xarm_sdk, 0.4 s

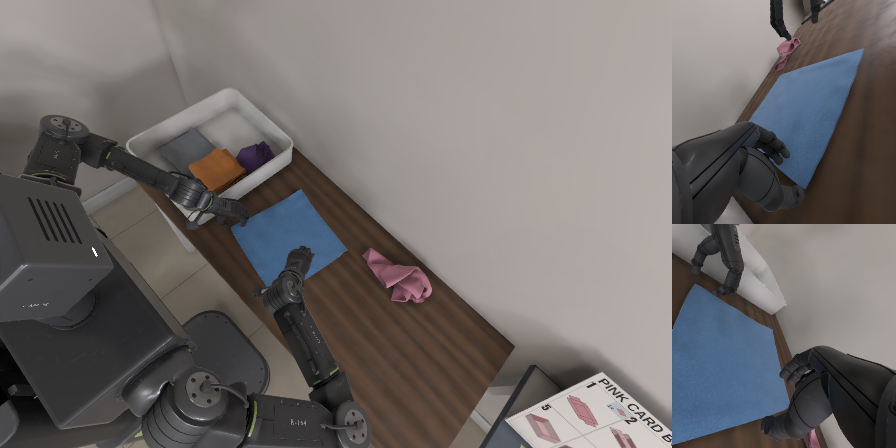R 431 -81 907, 28 -4 -96, 75 63 19, 50, tips 12 8 104, 18 71 105, 3 71 105, -11 71 102, -24 73 92. L 395 179 834, 1 -1 -100, -79 61 -1, 36, tips 13 -15 104, 18 -64 105, 3 -64 105, -11 -64 103, -23 -66 92. Base. Camera 188 -304 1828, 40 24 -89, 70 -70 13
right.set_servo_cartesian([431.1, -81.1, 906.8, 168.5, 12.2, 127.8])
right.set_gripper_position(524)
right.move_thumb(12.3, 8.3, 104.0)
right.move_index(18.0, 70.7, 105.1)
right.move_middle(3.3, 70.6, 105.1)
right.move_ring(-10.7, 70.9, 102.1)
right.move_little(-23.6, 72.8, 92.2)
left.set_servo_cartesian([395.2, 179.1, 834.4, -179.4, 0.0, -127.5])
left.set_gripper_position(378)
left.move_thumb(12.6, -15.2, 104.1)
left.move_index(17.9, -63.8, 105.2)
left.move_middle(3.3, -63.6, 105.0)
left.move_ring(-10.7, -64.4, 102.7)
left.move_little(-23.2, -65.8, 91.6)
base.move(0.0, 0.0, 0.0)

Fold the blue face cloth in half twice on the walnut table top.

right.set_servo_cartesian([382.5, -84.5, 887.9, 180.1, 0.1, 118.5])
right.set_gripper_position(523)
right.move_thumb(12.3, 8.2, 104.0)
right.move_index(18.0, 70.8, 105.1)
right.move_middle(3.3, 69.8, 105.2)
right.move_ring(-10.7, 70.6, 102.1)
right.move_little(-23.5, 72.8, 92.2)
left.set_servo_cartesian([395.4, 179.1, 834.4, -179.4, 0.0, -127.5])
left.set_gripper_position(380)
left.move_thumb(12.8, -15.0, 104.1)
left.move_middle(3.3, -63.5, 105.1)
left.move_ring(-10.8, -64.2, 102.6)
left.move_little(-23.2, -65.6, 91.6)
base.move(0.0, -0.1, 0.0)
